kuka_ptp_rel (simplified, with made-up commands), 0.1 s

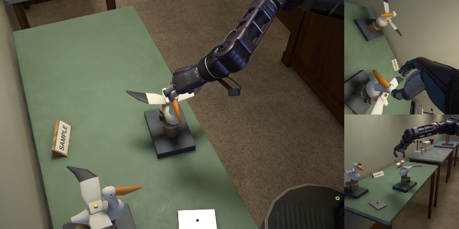R joints 103 8 -109 76 59 -64 44, 634 30 1087, 24 -39 -89, 88 48 3, 43, tips 12 12 104, 20 67 105, 5 67 105, -8 34 56, -18 32 50. Torso joints 731. Base. Camera 571 765 1875, 8 -64 -76, -99 -12 0

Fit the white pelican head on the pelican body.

PTP_REL {A1 2.43, A2 2.08, A3 0.36, A4 5.38, A5 0.76, A6 -2.14, A7 2.00}
GRIP(61.1)
SET_thumb({thumb_x 0.0, thumb_y -1.8, thumb_z 0.0})
SET_index({index_x 0.0, index_y 1.4, index_z 0.0})
SET_middle({middle_x 0.0, middle_y 1.7, middle_z 0.0})
